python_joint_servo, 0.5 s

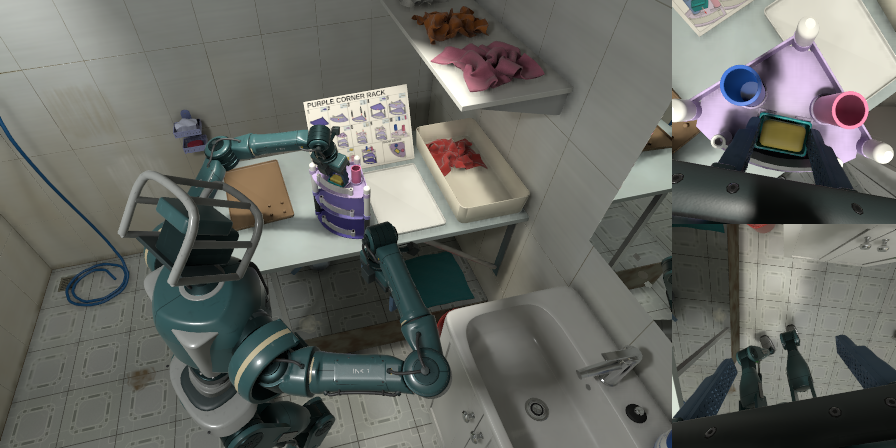R joints 107 52 -84 116 -72 102 -103, 380 -202 227, 0 0 -100, -18 -98 0, 110. L joints 107 34 -92 82 -95 89 61, 587 196 240, 33 8 -94, 24 -97 0, 52. Torso joints 391. Base. Camera -70 -630 1165, 41 54 -74, 75 -66 -6
right.servo_j([1.860, 0.912, -1.474, 2.030, -1.262, 1.781, -1.805])
right.gripper.move(0.110)
left.servo_j([1.863, 0.599, -1.607, 1.427, -1.653, 1.560, 1.057])
left.gripper.move(0.052)
torso.move(0.391)
base.move(0.000, 0.000, 0.000)

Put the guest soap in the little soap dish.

right.servo_j([1.860, 0.912, -1.474, 2.032, -1.262, 1.780, -1.804])
left.servo_j([1.970, 0.631, -1.586, 1.493, -1.578, 1.656, 1.083])
left.gripper.move(0.058)
